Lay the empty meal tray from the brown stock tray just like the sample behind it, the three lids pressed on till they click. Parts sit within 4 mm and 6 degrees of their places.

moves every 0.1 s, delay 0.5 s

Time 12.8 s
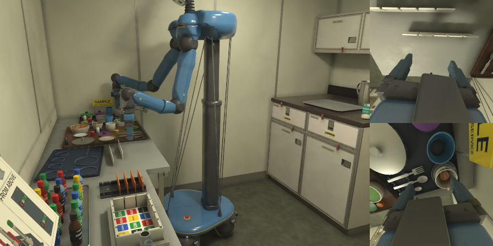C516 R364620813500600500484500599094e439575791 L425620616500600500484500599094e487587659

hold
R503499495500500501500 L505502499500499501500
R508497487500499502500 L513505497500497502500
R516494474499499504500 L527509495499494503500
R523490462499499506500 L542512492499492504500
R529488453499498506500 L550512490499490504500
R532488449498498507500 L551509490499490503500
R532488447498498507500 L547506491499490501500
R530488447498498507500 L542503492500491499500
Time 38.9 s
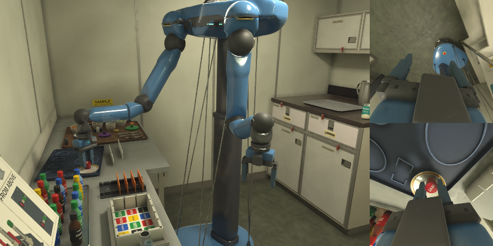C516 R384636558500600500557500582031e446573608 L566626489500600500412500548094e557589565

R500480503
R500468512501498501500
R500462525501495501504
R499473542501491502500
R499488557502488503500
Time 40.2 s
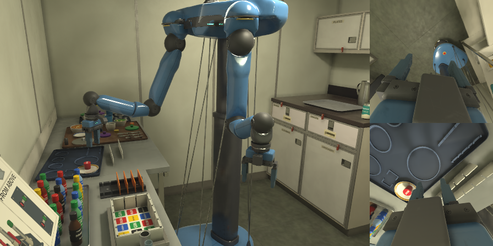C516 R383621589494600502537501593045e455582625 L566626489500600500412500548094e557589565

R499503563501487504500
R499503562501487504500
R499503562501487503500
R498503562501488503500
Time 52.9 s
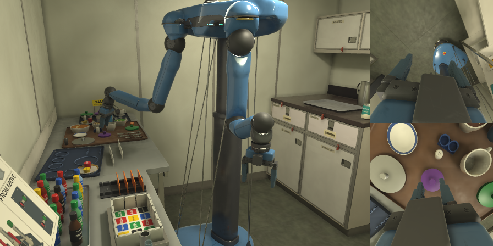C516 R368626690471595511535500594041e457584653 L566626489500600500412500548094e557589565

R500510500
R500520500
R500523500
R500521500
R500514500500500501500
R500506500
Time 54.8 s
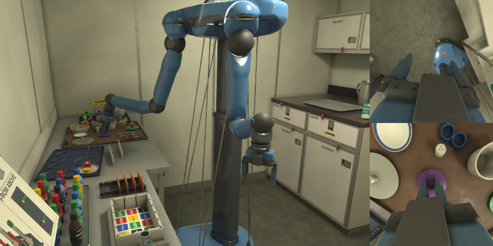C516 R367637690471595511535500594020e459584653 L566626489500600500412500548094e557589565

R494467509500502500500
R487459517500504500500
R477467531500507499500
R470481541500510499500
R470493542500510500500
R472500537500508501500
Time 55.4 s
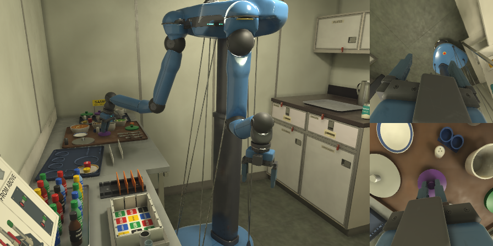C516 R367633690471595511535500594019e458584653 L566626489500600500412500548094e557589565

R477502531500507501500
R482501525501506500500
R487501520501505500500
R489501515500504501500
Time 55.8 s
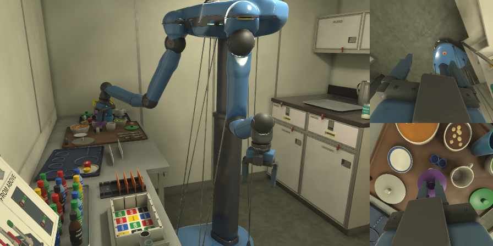C516 R358619703473595514545500590019e445577661 L566626489500600500412500548094e557589565

R492501511
R495500507500501500500
R497500504500501500500
hold
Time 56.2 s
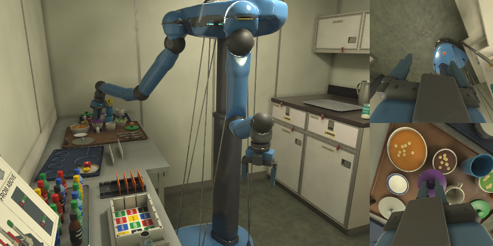C516 R348620717474595517554500584019e434567670 L566626489500600500412500548094e557589565

R499499500
R500499500
hold
hold
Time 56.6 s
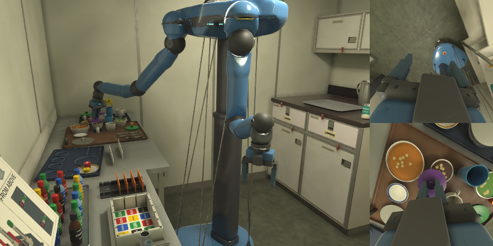C516 R345620722474595517557500582019e429562673 L566626489500600500412500548094e557589565

hold
R500501507
R499503514
R499508522
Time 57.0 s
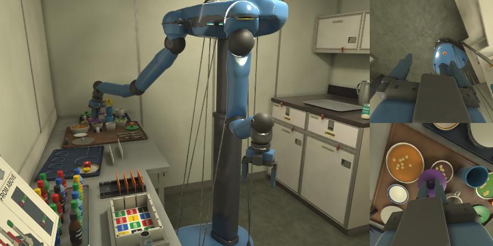C516 R344620723475595518558500582019e429561674 L566626489500600500412500548094e557589565

R499512526
R499514518
R500514508
R500513501
R500511499
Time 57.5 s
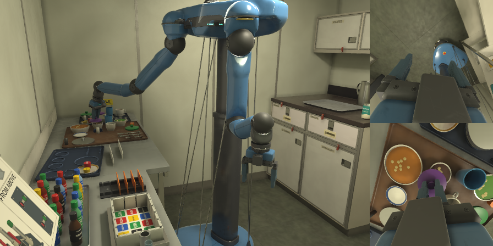C516 R344621725475595518558500582019e428559676 L566626489500600500412500548094e557589565

R501512499
R501516499
hold
R502516498
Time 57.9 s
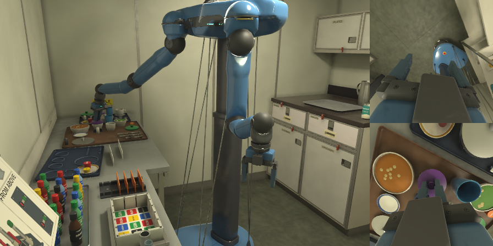C516 R344627734475595517558501582020e424551682 L566626489500600500412500548094e557589565

R502516498499501498500
hold
hold
R502520498
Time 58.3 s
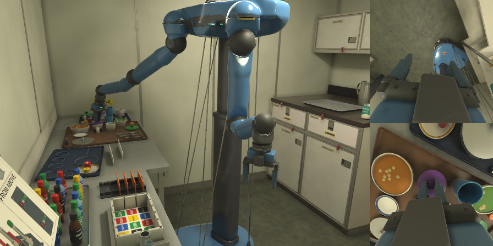C516 R343628734473594519558500582020e421546683 L567626488500600500412499548094e557589565

R502523498e487474508
R503523498e489478506
Re497495501
hold
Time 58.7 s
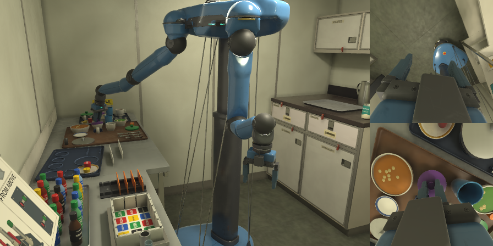C516 R343628734473594519558500581020e422547683 L567626488500600500412499548094e557589565

R504523497
Re504509497
hold
hold
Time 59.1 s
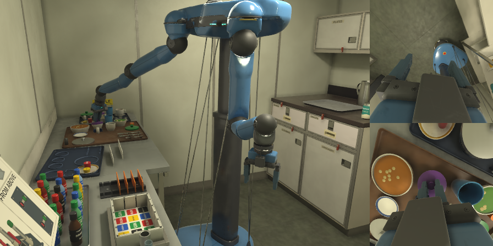C516 R343628734472594519558501581020e417538686 L568627488499600501412499548094e557589565

R503518498e513531491
R503513498e520544487
R503507498e516532489
R503499498500500499500e512519492
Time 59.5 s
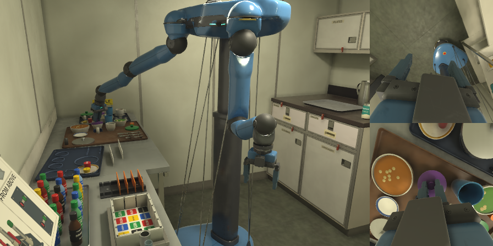C516 R343628734472594519558501581020e417537686 L567626488499600501412499548094e557589565

R503491498502500501500e512518492
R502488499503500504500
R501489500504500506500
R501494500504500505500
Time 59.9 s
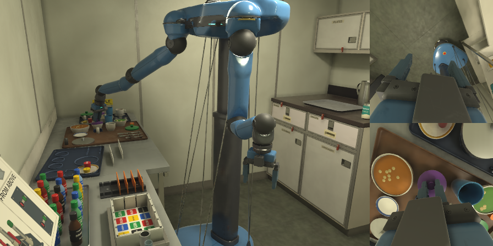C516 R343628734473595518558501581020e422547683 L567626488500600500412500548094e557589565

R500497500503500504500
R499499500
R499500500501500501500
hold
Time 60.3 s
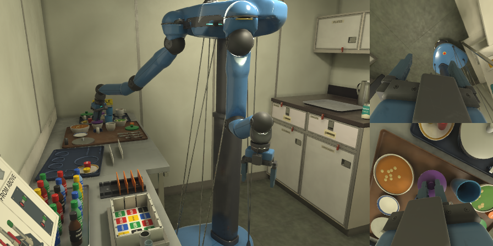C516 R343625734471594520558500581020e427556679 L566625489500600500412500548094e557589565

hold
hold
hold
R500506500498500499500
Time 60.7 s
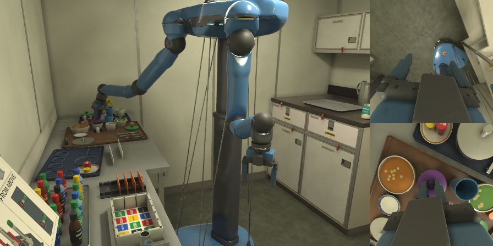C516 R344624733466591524558500581020e431561677 L566626489500600500412500548094e557589565

R500512500497500497500
R500514501
R501513500
R501512499
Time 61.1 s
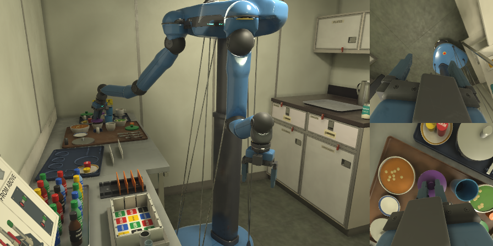C516 R344623734466591525558500581020e431561676 L566626489500600500412500548094e557589565

R502514499
R502518499
R502522499
R502522499
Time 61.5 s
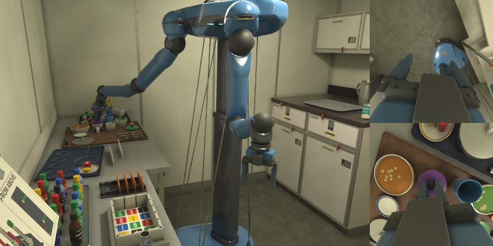C516 R344627734468592523558500581020e429558678 L566626489500600500412500548094e557589565

hold
hold
R502513499
R502501497
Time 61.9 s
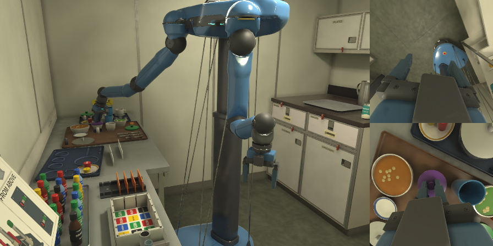C516 R344629734467591524558500581020e428557679 L567626488500600500412500548094e557589565

R502482488498498498500
R501462476499495499500
R501459459500492500500
R502468443500490500500
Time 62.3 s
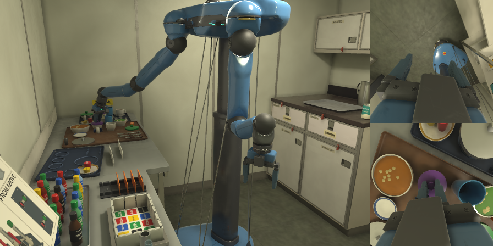C516 R343629734466591524558500581020e428557679 L567626488499600500412499548094e557589565

R501477435501489500500
R498483435500488500500
R498487436500488500500
R498488436500488500500
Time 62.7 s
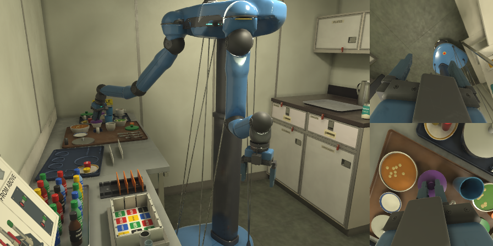C516 R343622729467592521555500583020e432563675 L565625489500600500412500548094e557589565

R500489435499488500500
R501489433499488500500
R501492432500488500500
R500495433500488500500
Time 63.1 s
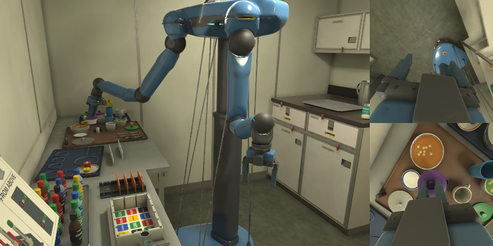C516 R344611702464592516541500591020e437571663 L566626488500600500412500548094e557589565

R499498434500488500500
R499500435500488500500
R500502435499487500500
R500504434499487500500
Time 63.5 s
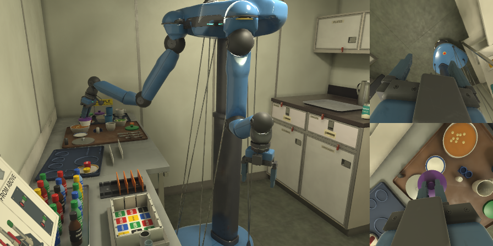C516 R343607675462592509525500597020e440576652 L566625489500600500412500548094e557589565

R500506435500488500500
R500508435500489500500
R500511436499488500500
R500513437499488500500
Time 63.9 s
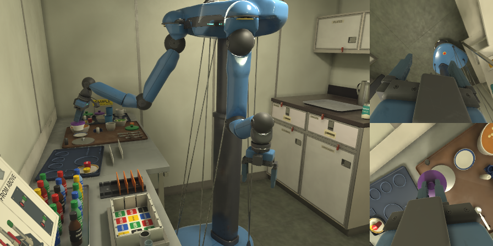C516 R342606645461592503507499600020e441577642 L566626489500600500412500548094e557589565

R500514438500488501500
R501515440500489501500
R501515446499490500500
R501514454499492500500
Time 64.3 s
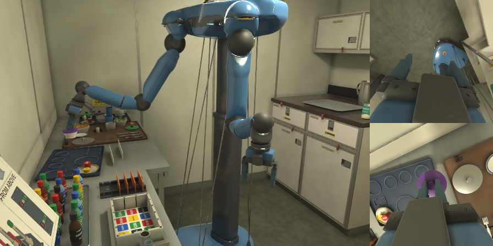C516 R342609617461592496488499599020e440576633 L566626489500600500412500548094e557589565

R500511464500493500500
R500508473500495500500
R500505482499497500500
R500503488499498500500
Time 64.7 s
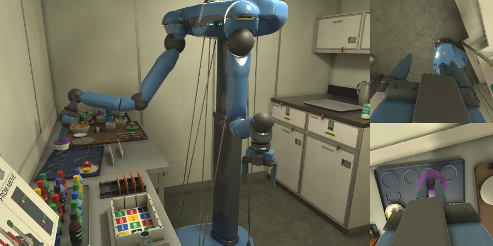C516 R341615589462592489471499596020e438573623 L566626489500600500412500548094e557589565

R500502493500498500500
R500500497
hold
hold
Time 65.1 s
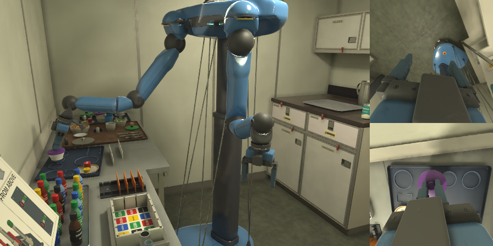C516 R341621572464592485461500592020e434568616 L566626489500600500412500548094e557589565

hold
hold
hold
R501499501
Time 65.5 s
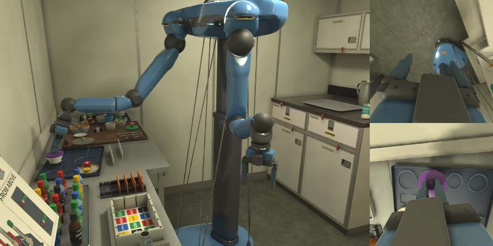C516 R341622568465592484459500591020e433567614 L566626489500600500412500548094e557589565

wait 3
R499506500
R499513500
R499514500
R500511500
R500507500
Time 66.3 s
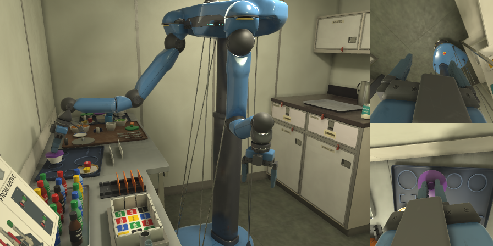C516 R341622569465592484459500591020e433567614 L566626489500600500412500548094e557589565

R500503500500500501512
hold
R501500500
hold
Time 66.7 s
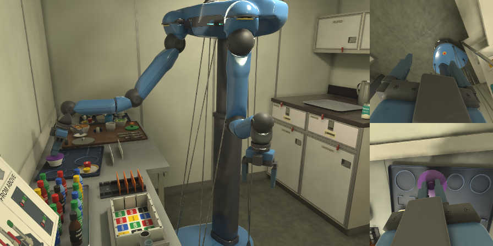C516 R341626568465592484459500591020e433566614 L566626489500600500412500548094e557589565

hold
hold
hold
hold
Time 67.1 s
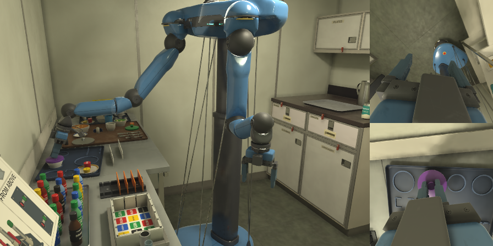C516 R341629568464592484459500591020e433566614 L566626489500600500412500548094e557589565

R501490501
R503481505500500499500
R512479520501501498500
R523483537501501497494
R530493550502501496500
R533501556502502495500
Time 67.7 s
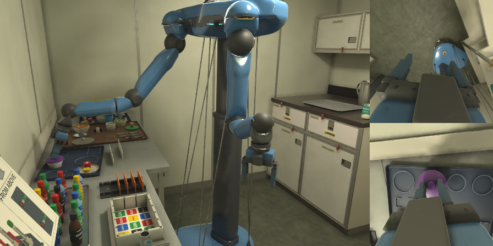C516 R341629568464592484459500591032e433566614 L566626489500600500412500548094e557589565

R535506558502502494500
R535507558503502494500
R535507557503501494500
R535507557503501494500
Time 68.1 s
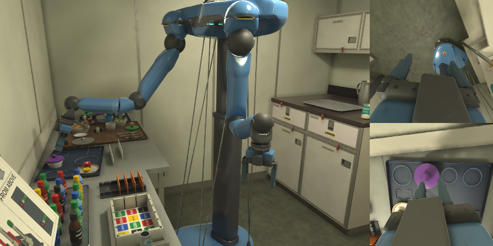C516 R346621577466593485459500591032e438572619 L566626489500600500412500548094e557589565

R535507557503502495500
R535507558502502495500
R535507558502502494500
R535506558503502494500
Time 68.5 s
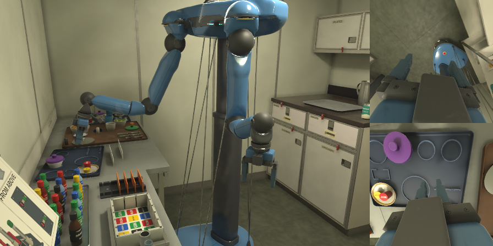C516 R361622601473596489462500592026e452582631 L566626489500600500412500548094e557589565

R535506558503502494500
R534507557503502494500
R534507557502502495500
R535506556502501495500
